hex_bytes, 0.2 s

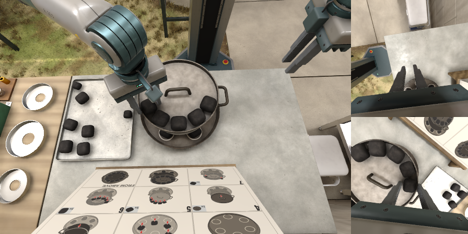R -98 460 209, -1 100 0, -88 -1 -47, 55. L 313 400 304, 0 100 0, 2 0 -100, 27. Camera 1426, -3 94 34, 100 3 0

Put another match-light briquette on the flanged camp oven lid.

7FC7FE7F4800800800918800800800800800800CAA
